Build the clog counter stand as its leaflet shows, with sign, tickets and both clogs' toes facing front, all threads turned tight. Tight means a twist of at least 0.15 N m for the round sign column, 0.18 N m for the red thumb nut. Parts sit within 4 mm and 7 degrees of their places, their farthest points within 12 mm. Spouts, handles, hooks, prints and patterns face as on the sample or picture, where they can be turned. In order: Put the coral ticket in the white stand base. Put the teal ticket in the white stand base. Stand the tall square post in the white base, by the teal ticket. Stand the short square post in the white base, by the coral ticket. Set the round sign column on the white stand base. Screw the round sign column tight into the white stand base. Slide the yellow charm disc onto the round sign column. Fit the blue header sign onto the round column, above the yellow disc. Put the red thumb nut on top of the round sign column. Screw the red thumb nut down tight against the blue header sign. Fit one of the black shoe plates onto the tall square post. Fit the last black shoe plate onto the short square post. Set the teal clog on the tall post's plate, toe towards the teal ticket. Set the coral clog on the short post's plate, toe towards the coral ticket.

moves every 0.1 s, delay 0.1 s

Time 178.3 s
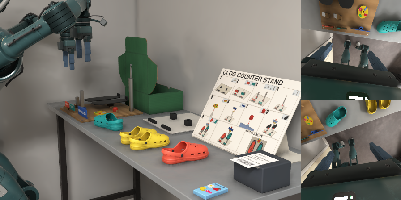C512 R435542659500600500542500409110e430500585 L403559734500600499543500410110e347510784

hold
R500498500 L500498500
R500492500e500493500 L500493500e500492500
R500485500e500484500 L500485500e500484500
R500479500e500479500 L500478500e500479500
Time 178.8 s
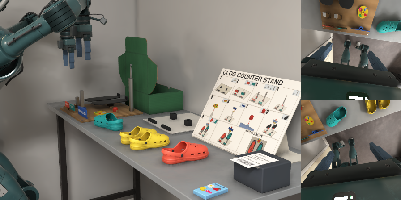C512 R435540659500600500542500409110e430499585 L403557734499600499543500410110e347509784

R500474500e500477501 L500474500e500478500
R500473500e499476501 L500473500e500477499
R500478500e500478500 L500478500e500478500
R500480500e500479500 L500480500e500479500
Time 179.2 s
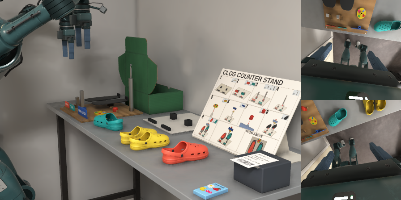C512 R435529659500600500542500409110e430489586 L403546734500600499543499410110e347499784

R500480500e500480500 L500480500e500479500
R500480500e500480500 L500480500e500480500
R500480500e500480500 L500480500e500480500
R500481500e500480500 L500481500e500480500
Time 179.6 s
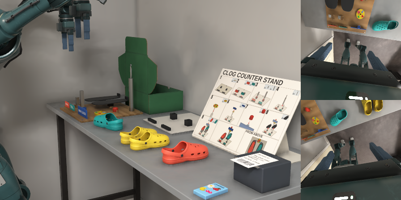C512 R435520659500600500542500409110e430480586 L403537734500600499543499410110e347490784

R500480500e500480500 L500480500e500480500
R500482500e500481500 L500482500e500481500
R500486500e501483499 L500486500e500483501
R500493500e501489499 L500493500e501489501
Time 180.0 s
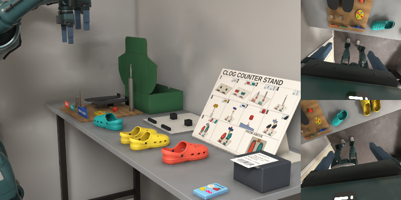C512 R435512659500600500542500409110e430472586 L403529734500600499543500410110e347482784

hold
hold
hold
hold
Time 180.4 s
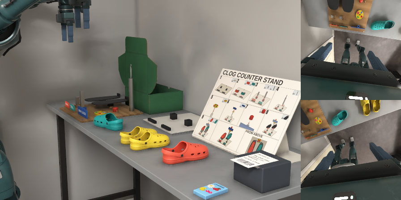C512 R435511659500600500542500409110e430469585 L403528734499600499543500410110e347479784

R503509505500508500460 L494507489
R508521510500517500460 L487517476
R514535516500527500460 L481527463
R518545522500536500460 L476533454
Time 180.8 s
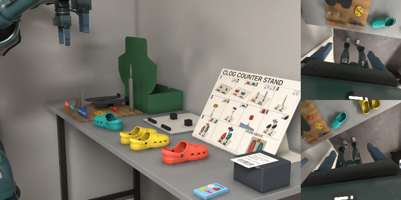C512 R437517662500600500526500404091e431470587 L399533727500600500543500410110e349480784

R521553526500543500460e512509526 L473536449e530503482
R522557528501546500460e513511529 L473536450e534503477
R522555527501545499460e513514530 L478529460
R520551524500541499460e511515529 L484521471
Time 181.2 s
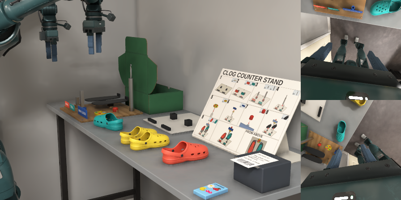C512 R446540673499600500464500407055e437474598 L389548706499600500543501410110e361481777

R515539519500532500500 L491511484
R510527514501522500500
R505513507501511499500
hold
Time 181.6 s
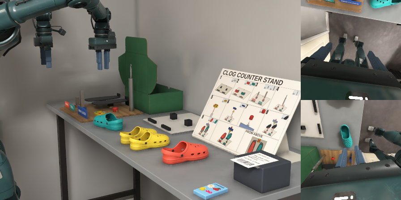C512 R451556681500600500429499430020e440480609 L386553700500600500543500410110e368483772

R500500500
R500500500500500500500
hold
B500499505
B499497514
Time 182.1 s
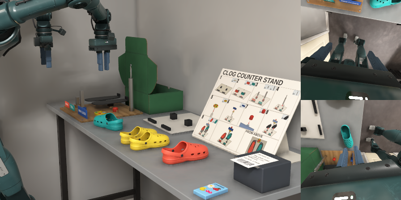C512 R451556681500600500428500430020e440481609 L386552700499600500543500410110e368483772

B498494524
B497491533
B497489542
B496487550
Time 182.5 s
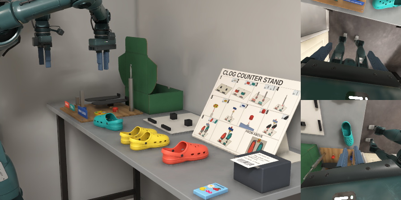C512 R450556686500600500433500426020e444481614 L383552701499600500549500413110e361483772

B496485558
B496483565
B496481570
B495480574
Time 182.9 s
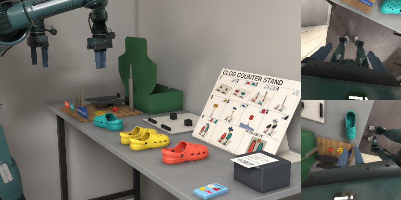C512 R445556700500600500446500416020e451481628 L377552703500600500563500422110e343483769

B495479578
B495479580
B495479582
B495479581
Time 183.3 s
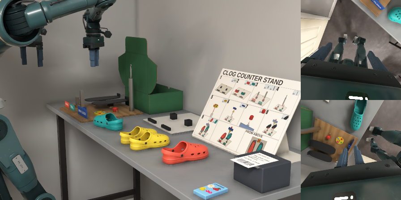C512 R435556716500600500467500406020e458481648 L368552704500600500579500439110e320483760

B495479580
B495480577
B495481574
B495482569
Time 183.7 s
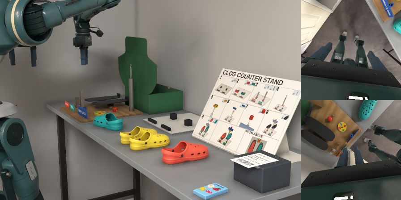C512 R421556731500600500491500400020e459481670 L359552703500600500592500460110e299483746

B496484563
B496486555
B497488547
B497490539
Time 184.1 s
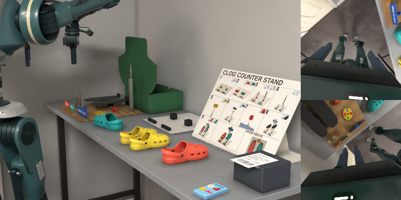C512 R407556740500600500510500400020e457481687 L351552700500600500598500478110e284483731

B498492531
B498494521
B499497511
hold
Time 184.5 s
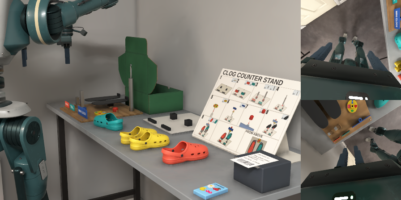C512 R400556743500600500520500402020e454481695 L348552699500600499599500487110e278483723

hold
hold
hold
R498510505500508500500
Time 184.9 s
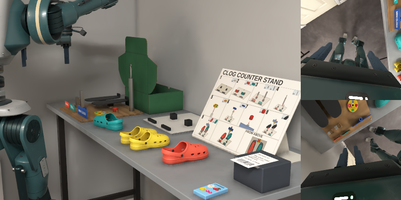C512 R400556743500600500520500402020e454481696 L348552699500600499599500488110e278483722

R496522512500517500500
R493537521500527500500
R491548527500536500500
R490557531500543500500
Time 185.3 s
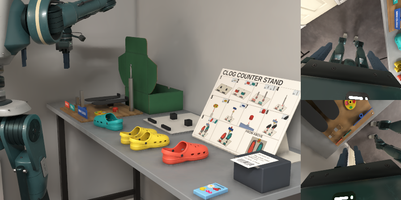C512 R398565748500600500497500400020e450485700 L348552698500600500599500488110e278483722

R489560533501546500500
R489559532501545500500
R490554530501541500500
R492542523501532500500
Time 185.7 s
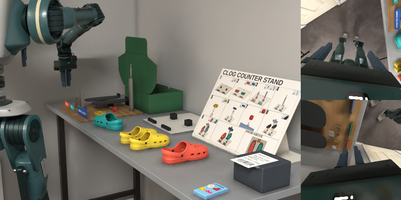C512 R393590761501600499437500422020e435502709 L348552698500600500599500488110e278483722

R495529516501523500500
R498514509501512500500
R499504503501504500500
hold
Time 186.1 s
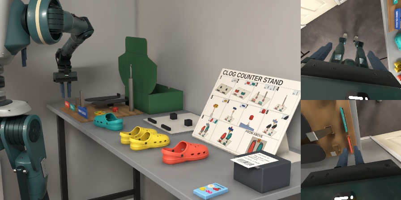C512 R391603768501600499414500449020e424514711 L348552698500600500599500488110e278483722

hold
hold
hold
R502509501
R503517502500500501500
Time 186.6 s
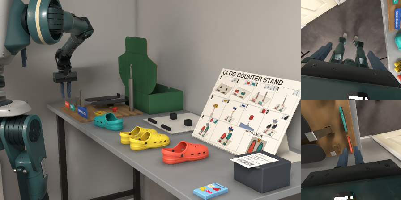C512 R391603768501600500414500449020e424513711 L348552698500600499599500488110e278483722

R502521501
R500519501
R499512500
hold
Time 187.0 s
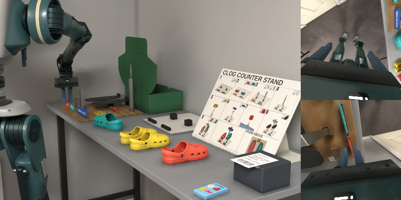C512 R392611769500600500414500449020e422520710 L348552698500600499599500488110e278483722

hold
R500500500500500500480
hold
hold
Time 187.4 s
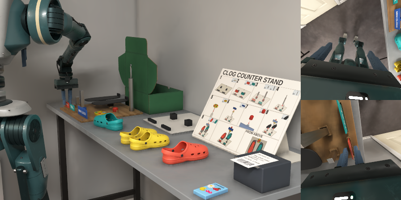C512 R392612769500600500414500449015e421520710 L348552698500600499599500488110e278483722

R500500500
hold
hold
R500485500
